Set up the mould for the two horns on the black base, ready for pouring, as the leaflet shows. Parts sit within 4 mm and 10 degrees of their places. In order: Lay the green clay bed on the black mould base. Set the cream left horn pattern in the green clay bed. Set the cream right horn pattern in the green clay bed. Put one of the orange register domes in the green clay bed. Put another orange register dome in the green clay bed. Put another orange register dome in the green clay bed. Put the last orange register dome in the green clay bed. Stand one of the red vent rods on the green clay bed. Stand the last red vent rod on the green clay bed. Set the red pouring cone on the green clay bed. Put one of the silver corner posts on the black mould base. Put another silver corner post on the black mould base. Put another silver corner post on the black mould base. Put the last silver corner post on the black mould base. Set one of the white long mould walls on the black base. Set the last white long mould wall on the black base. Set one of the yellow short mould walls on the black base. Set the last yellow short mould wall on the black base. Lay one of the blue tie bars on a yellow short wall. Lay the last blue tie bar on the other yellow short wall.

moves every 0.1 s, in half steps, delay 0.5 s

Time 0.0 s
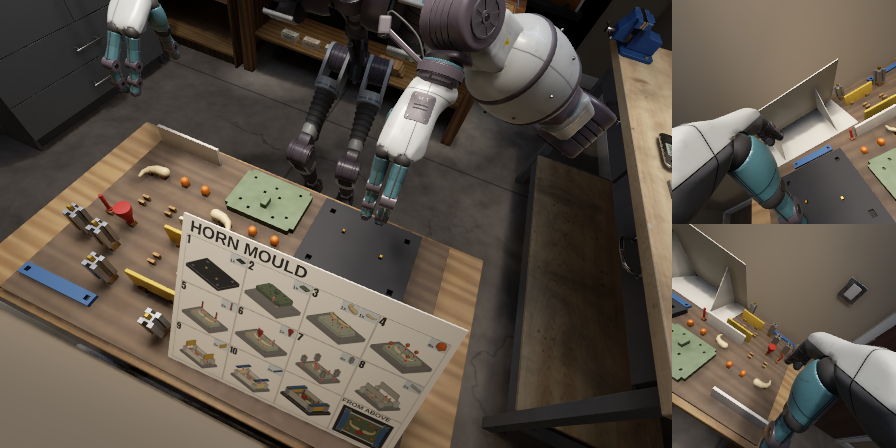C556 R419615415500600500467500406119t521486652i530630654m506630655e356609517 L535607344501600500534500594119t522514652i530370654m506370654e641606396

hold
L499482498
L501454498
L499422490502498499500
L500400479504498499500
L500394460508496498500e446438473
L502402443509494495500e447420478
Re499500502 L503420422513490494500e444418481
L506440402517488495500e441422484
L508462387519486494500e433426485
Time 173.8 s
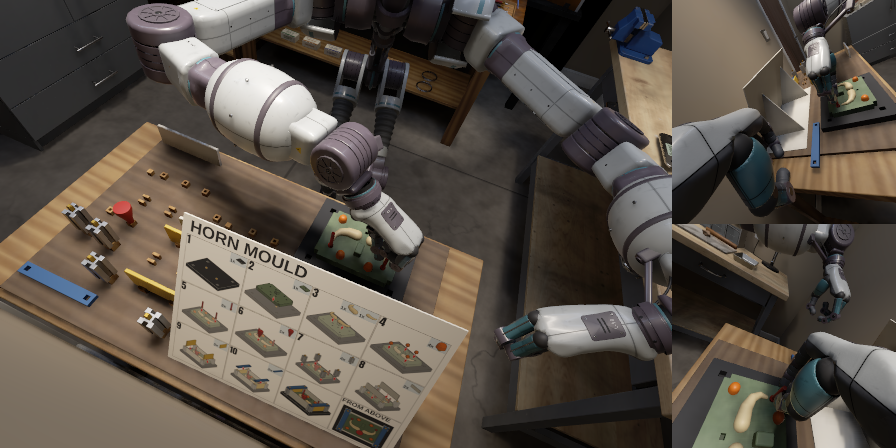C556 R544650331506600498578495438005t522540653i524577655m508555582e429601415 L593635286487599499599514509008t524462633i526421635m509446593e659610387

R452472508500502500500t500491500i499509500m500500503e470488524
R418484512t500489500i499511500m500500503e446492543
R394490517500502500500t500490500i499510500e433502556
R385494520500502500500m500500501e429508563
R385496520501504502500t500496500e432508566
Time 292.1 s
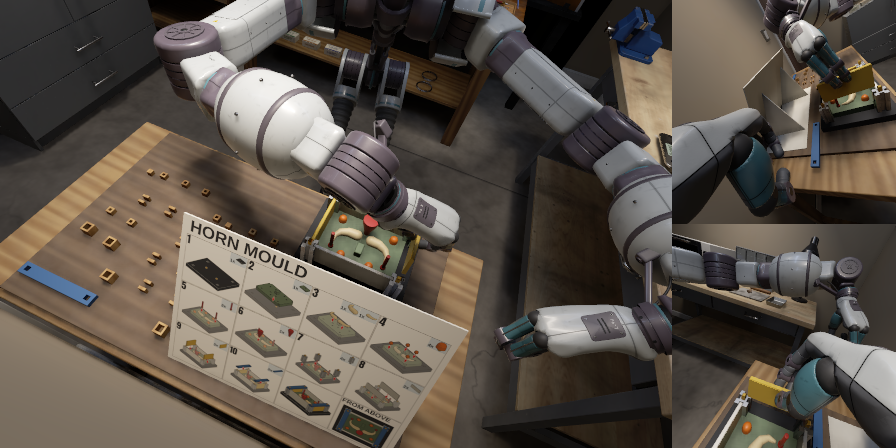C556 R555633334518595527593493463002t521545653i533568655m510568654e444602406 L593635286487599499599514509008t524462633i526421635m509446593e659610387

R501502502501506502500e493488504
hold
hold
hold
hold
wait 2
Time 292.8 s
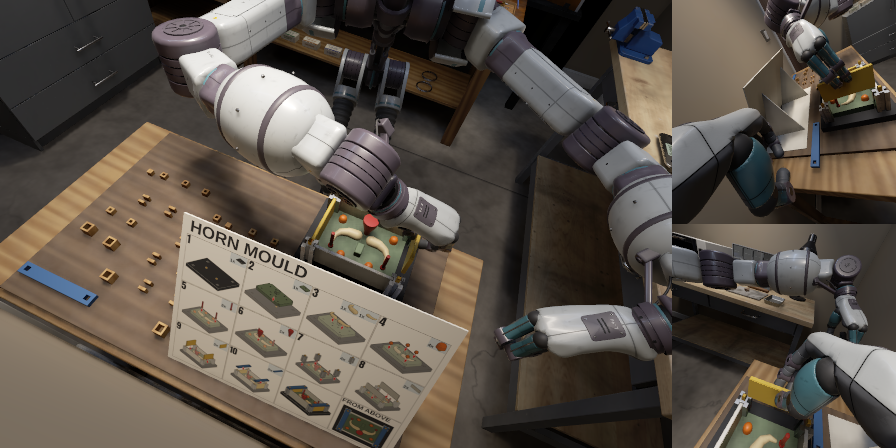C556 R555633335517595527592494460002t521545653i533568655m510568654e443601406 L593635286486599499599514509008t524462633i526421635m509446593e659610387

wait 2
R500502500
R500504500
R500508500
R500510500
R500512500
R500512500
R500512500
R500512500
R500512500
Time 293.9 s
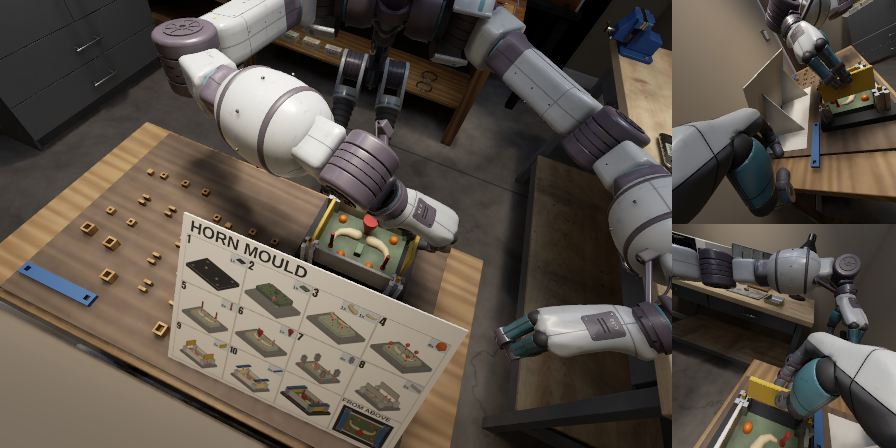C556 R555634335517595527592494460002t521545653i533568655m510568654e443602406 L593635286487599499599514509008t524462633i526421635m509446593e659610387

R500512500
R500512500
R500512500
R499514498
R499516498
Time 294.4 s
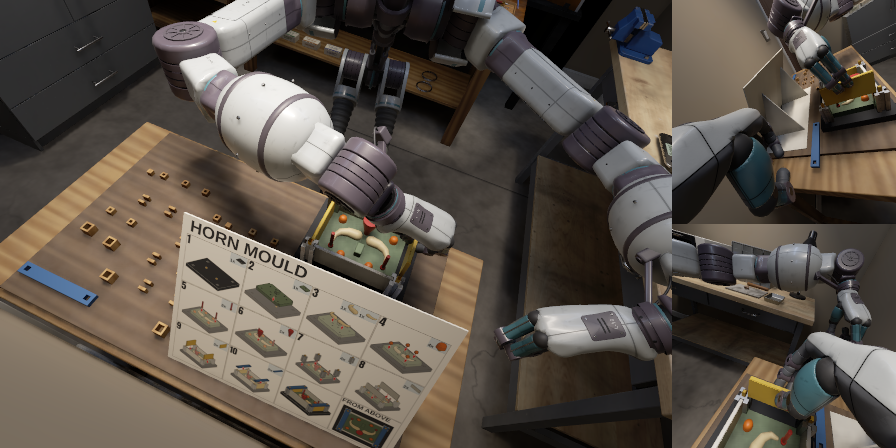C556 R555637335518595527592494460002t521545653i533568655m510568654e443603406 L593635286487599499599514509008t524462633i526421635m509446593e659610387

R499516498
R500516500
R500516500e500500500
R498516499
R497514497
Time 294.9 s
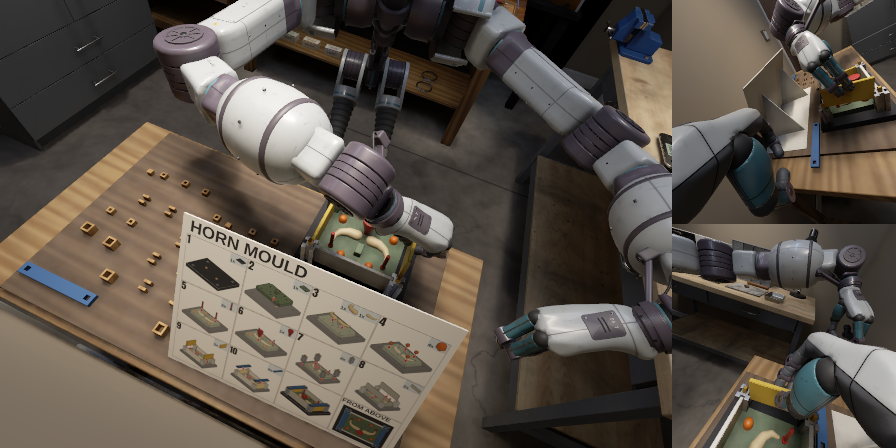C556 R555640335517595526592494460002t522545653i533568655m510568654e443605406 L594635286486599499599514509008t524462633i526421635m509446593e659610387

R497518497
R499518496
R499502498500500500500
R499498496
hold
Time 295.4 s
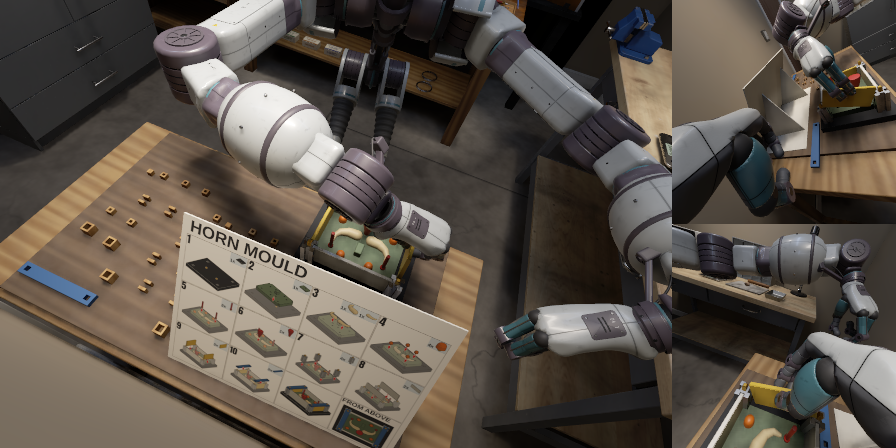C556 R556642335517595526592494460002t522545653i533568655m510567653e443605406 L594634286486599499599514509008t524462633i526421635m509446593e659609387

hold
hold
hold
hold
R496502495
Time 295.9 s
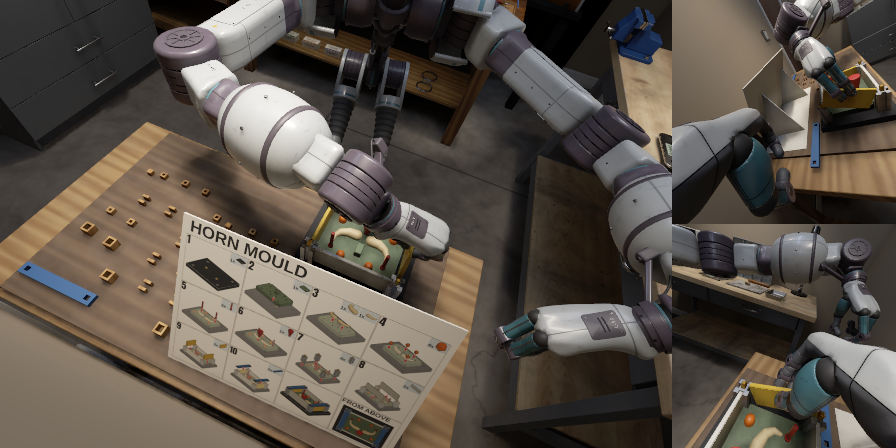C556 R556643335517595526592494461002t522545653i533568655m510568653e442606406 L593635286486599499599514509008t524462633i526421635m509446593e659609387

R496500495
R496498495499504498500
R495498497494510495500
R493500498494508495500
R495502497497504497500
R499504496494502500500
R499508498485500505500
R498510501478500509500
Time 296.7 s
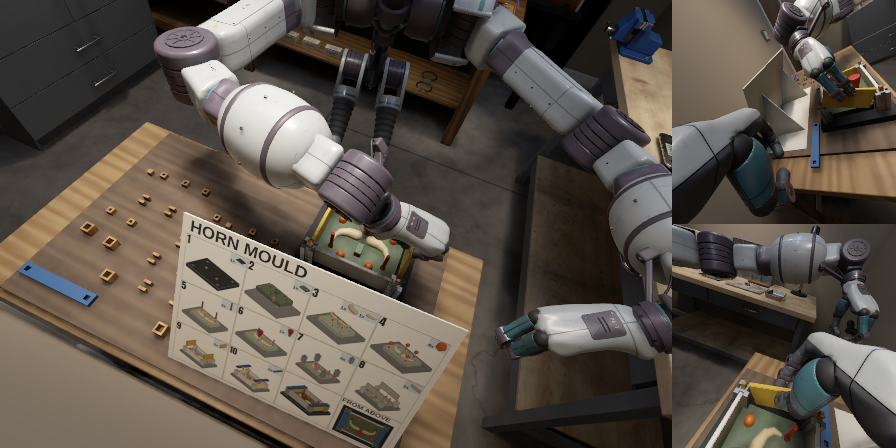C556 R556643335518595525591493459002t522545653i533568655m510568654e441606407 L594635286486599499599514509008t524462633i526421635m509446593e659609387

R498514501476500509500
R498514501475500508500e481480512
R498518501475500508500
R498522499480500508500
R498526499487500506500
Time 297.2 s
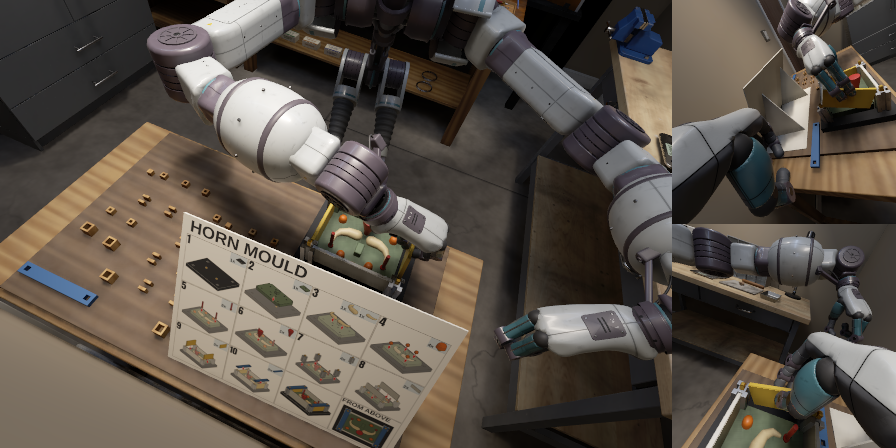C556 R556643335519596518590490457002t522545653i533568655m510568654e438606409 L594635286486599499599514509008t524462633i526421635m509446593e659609387

R501502496508500498500
Rt502521492
hold
hold
hold
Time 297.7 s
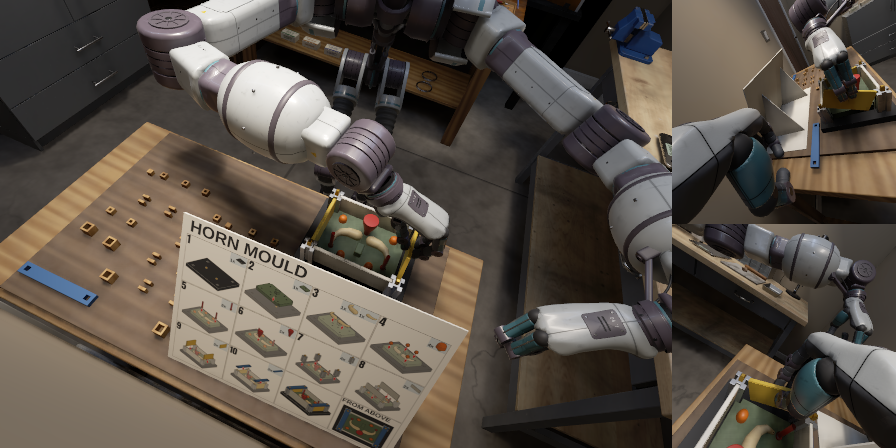C556 R556644336512599497591488460002t522546653i533568655m510568654e434601411 L593634286486599499599514509008t524462633i526421635m509446593e659609387

hold
R499498498
R499494498502500499500
R499488498503500497500
R499484498505500496500
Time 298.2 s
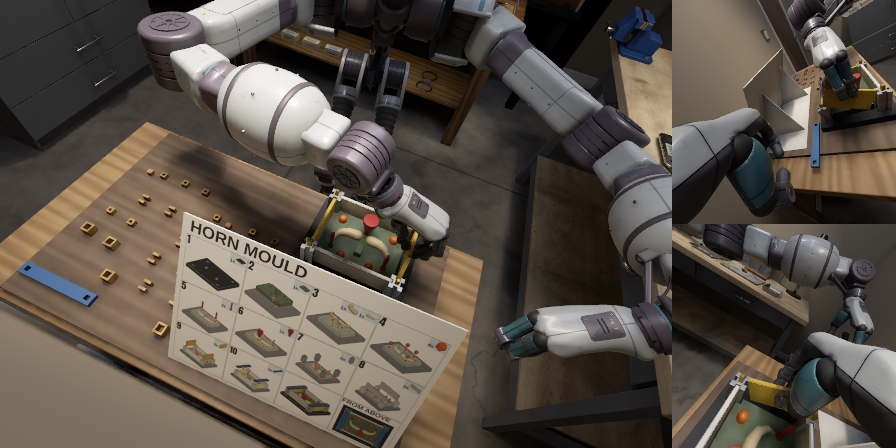C556 R556644336513599501591489459002t522546653i533568655m510568654e435602411 L593635286486599499599514509008t524462633i526421635m509446593e659609387

R498480499509500495500
R498478499513498496500
R499476496517498493500e512500492
R498476494520498492500e514502492
R498480492522498491500e516508491
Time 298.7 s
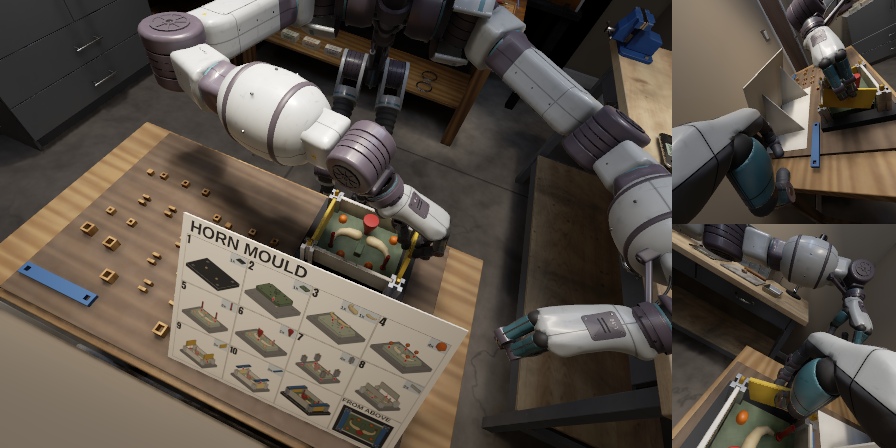C556 R556643335514599503591488459002t522546653i533568655m510568654e435602411 L594635286486599499599514509008t524462633i526421635m509446593e659609387

R498484492522498491500
R498490494522498491500
R496494495520498492500
R496498495517498493500
R496502495515498493500
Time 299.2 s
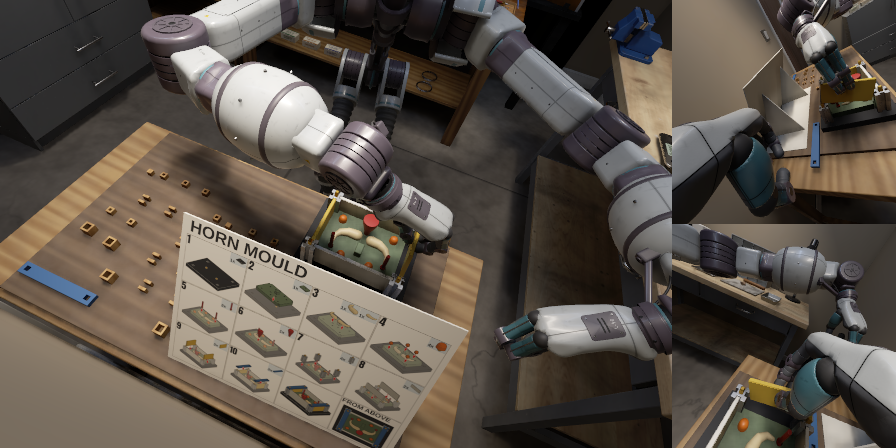C556 R556637335519597515590488459002t522546653i533568655m510568654e438602409 L593635286487599499599514509008t524462633i526421635m509446593e659610387

R499506496511500495500
R499506496508500498500
R501506498504500499500
R502506499
R500504500
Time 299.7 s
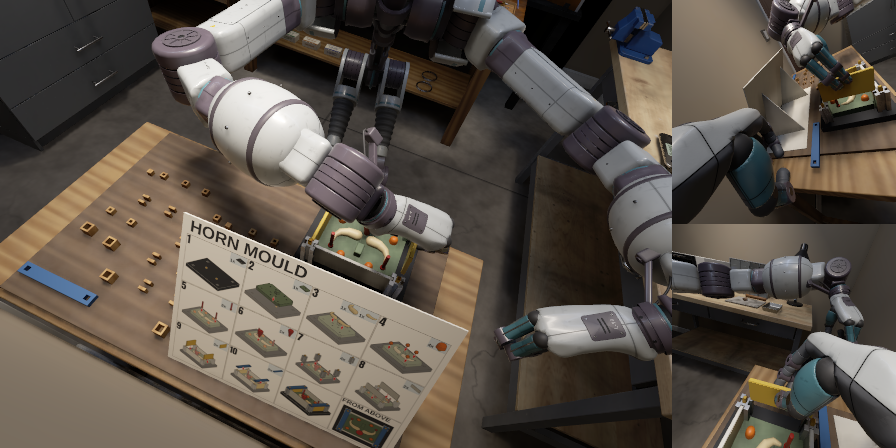C556 R555634334526591532590489458002t522546653i533568655m510568654e442606407 L593635286487599499599513509008t524462633i526421635m509446593e659609387

hold
hold
hold
hold
hold
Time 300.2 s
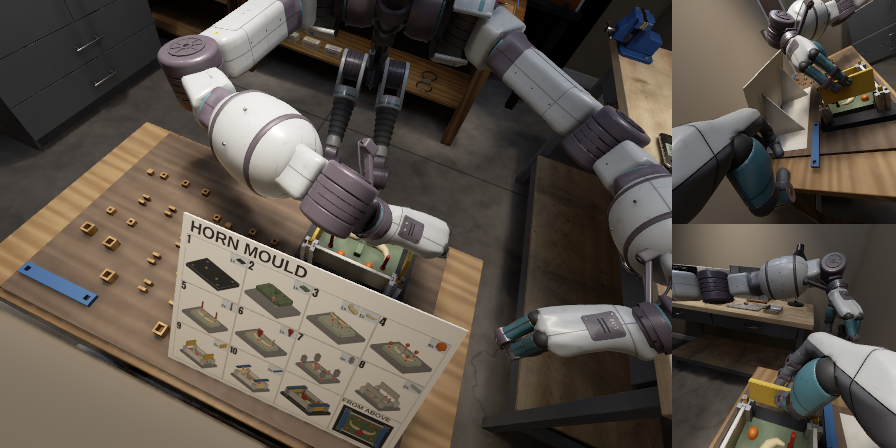C556 R555636334528588538590489458002t522546653i533568655m510568654e444609406 L594635286487599499599514509008t524462633i526421635m509446593e659609387

hold
R500504500501498504500
R500506500502496508500
R501506502t501521492
R500504500
R500502500
R500500500
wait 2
